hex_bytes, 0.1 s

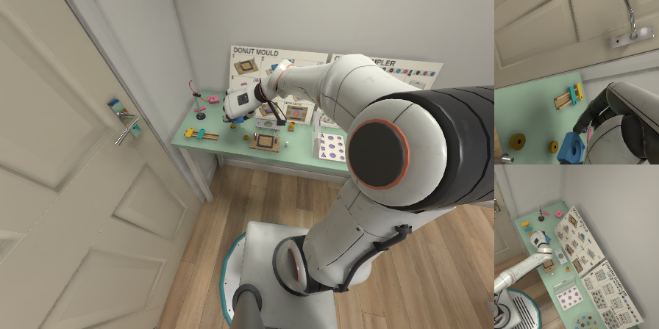R -43 494 570, -11 83 54, -98 1 -21, 31, tips 21 30 176, 21 102 178, 9 63 90, -14 60 80, -31 59 73. Base. Camera 584, 0 83 55, 100 0 0

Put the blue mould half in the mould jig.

88573276087D8048ABE1A8008008008008008008008087F47F58137F6800800800800800800
